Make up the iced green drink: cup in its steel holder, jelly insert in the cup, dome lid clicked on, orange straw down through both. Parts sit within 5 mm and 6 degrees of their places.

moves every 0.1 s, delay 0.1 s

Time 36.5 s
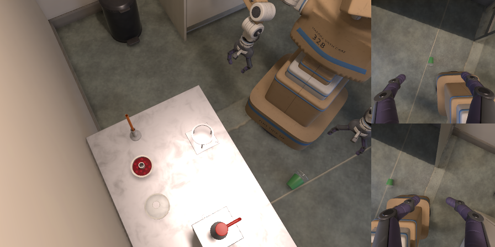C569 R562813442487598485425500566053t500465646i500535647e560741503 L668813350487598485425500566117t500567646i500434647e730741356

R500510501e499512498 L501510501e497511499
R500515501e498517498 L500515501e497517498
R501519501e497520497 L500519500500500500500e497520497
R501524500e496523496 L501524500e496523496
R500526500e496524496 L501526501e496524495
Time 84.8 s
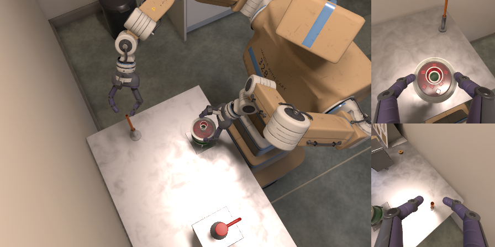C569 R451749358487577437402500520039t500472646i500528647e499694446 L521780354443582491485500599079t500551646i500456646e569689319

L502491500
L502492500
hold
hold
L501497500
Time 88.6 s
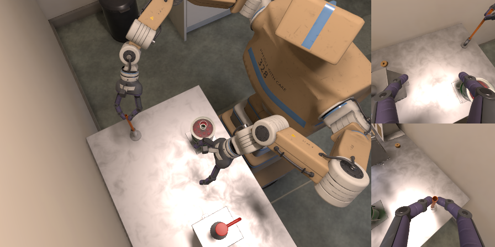C569 R452763358487577437402500520005t500492646i500513646e496701448 L515754311443582492486499599106t500562646i500439647e595683285

L501498497
hold
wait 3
L501498501
L500498502
hold
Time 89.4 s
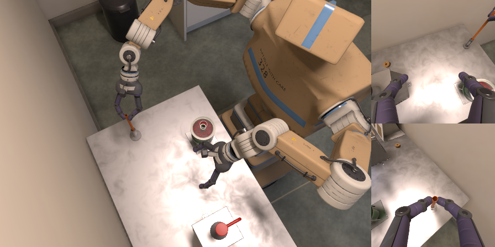C569 R452763359487577437402500520005t500492646i500513646e496701448 L515753309443582492485500599106t500562646i500439647e596684283

hold
hold
R501487500
R501475501
R502467501
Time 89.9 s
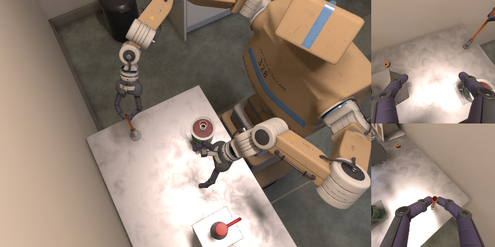C569 R452762359487577437402500520005t500492646i500513646e497700448 L515753310443582492485500599106t500562646i500439647e596683283

R503465500
R505461500
R511461500
R525464499
R539470498
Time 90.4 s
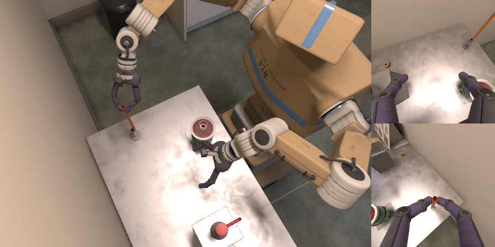C569 R454743358487577437402500520005t500492646i500513646e501691447 L515753310443582492485500599106t500562646i500439647e596683283

R547475498
R548478498
R550478498 L501499500
R550478498
R550479497
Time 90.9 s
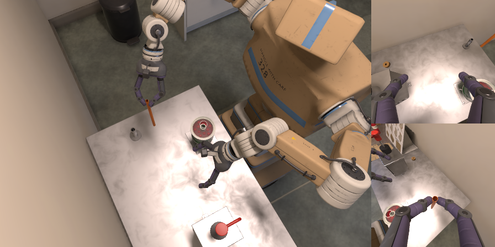C569 R477730357486577437402500521005t500492646i500513646e507681454 L515753310443582492485500599106t500562646i500439647e596683283

R550481497e514483501
R551482497
R551485498
R550490498
R548494498
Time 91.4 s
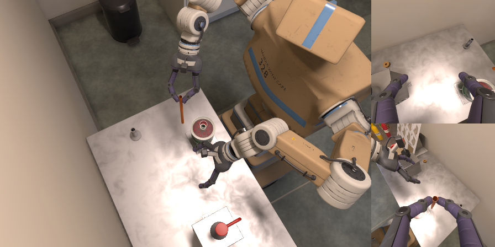C569 R504720356486577437402500521005t500492646i500513646e515672455 L515753310443582492485500599106t500562646i500439647e596683283

R539500498
R527504499
R514503500
hold
hold
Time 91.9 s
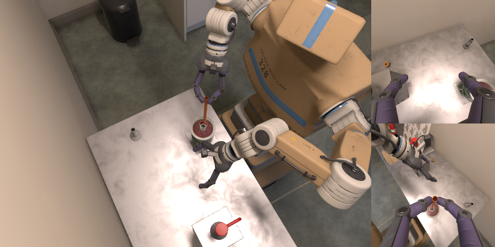C569 R521720355487577437402500521005t500492646i500513646e519669453 L515753310443582492485500599106t500562646i500439647e596683283

hold
R502507502500499501500
R504517502500500503500
R503522502
R502525501
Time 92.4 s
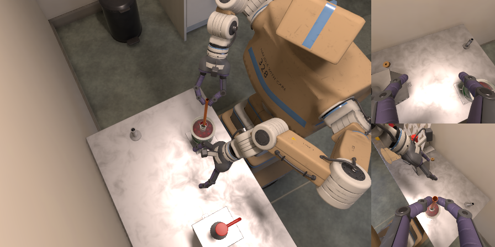C569 R522725355485577437402498520005t500492646i500513646e518669452 L515753310443582492485500599106t500562646i500439647e596683283

R501530501e490510494
R501535501e489511492
R501537501e487514490
R501540501e485517487
R501541502e485519486
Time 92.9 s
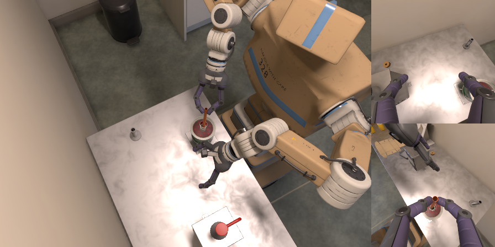C569 R521744355485577437402498520005t500492646i500513646e513674448 L515753310443582492485500599106t500562646i500439647e596683283

R501537502e487519486
R502529501
R502521501
R501515501
R500511501
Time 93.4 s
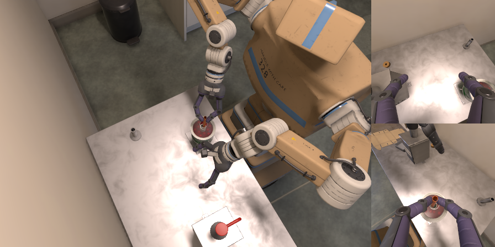C569 R522761355485577437402498520005t500492646i500513646e507683441 L515753310443582492485500599106t500562646i500439647e596683283

R501505501
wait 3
Rt500504499i500493498
Rt500499500i500499500
Rt500498500i500502500
Rt500496500i500504500
Rt500487500i500511500
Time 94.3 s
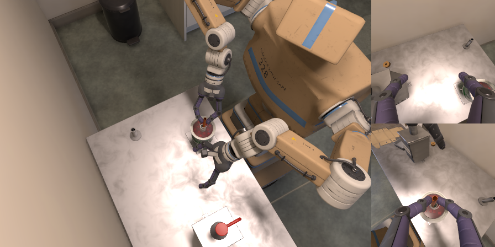C569 R522763355485577437402498520008t500490646i500514647e506685440 L515753310443582492485500599106t500562646i500439647e596683283

R501499501t500484500i500513500
Ri500508500
hold
hold
hold
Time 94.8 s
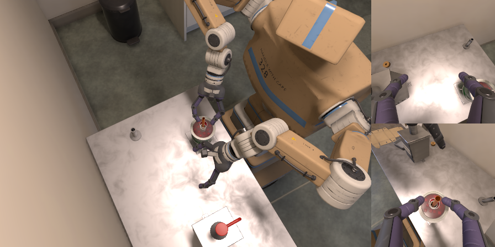C569 R522763355485577437402498520036t500474646i500526647e506685440 L515753310443582492485500599106t500562646i500439647e596683283

R500493501
R500483501
R499475503
R495471507
R487474515
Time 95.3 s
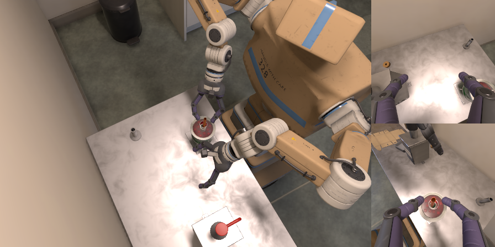C569 R521757356485577437402498520036t500473646i500526647e507682443 L515753310443582492485500599106t500562646i500439647e596683283

R476482527e495502541
R469488533e494508548
R469491534
R474492530
R481494521
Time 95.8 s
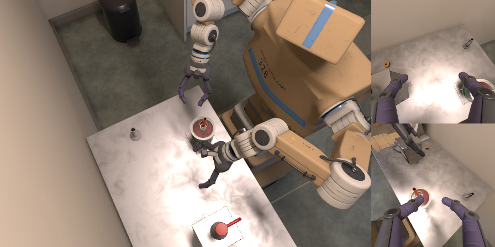C569 R508748369485576437402498520036t500473646i500526647e506683465 L515753310443582492485500599106t500562646i500439647e596684283

R489496512
hold
hold
hold
hold
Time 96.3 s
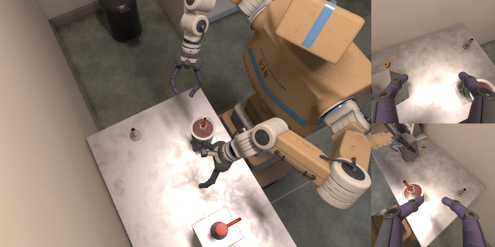C569 R502747375485576437402498520036t500473646i500526647e506686473 L515753310443582492485500599106t500562646i500439647e596684283

hold
hold
hold
hold
hold
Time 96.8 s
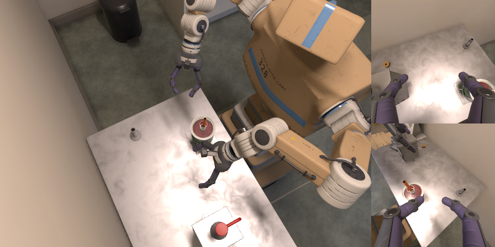C569 R502747375485577437402498520036t500473646i500526647e506686473 L515753310443582492485500599106t500562646i500439647e596684283

hold
hold
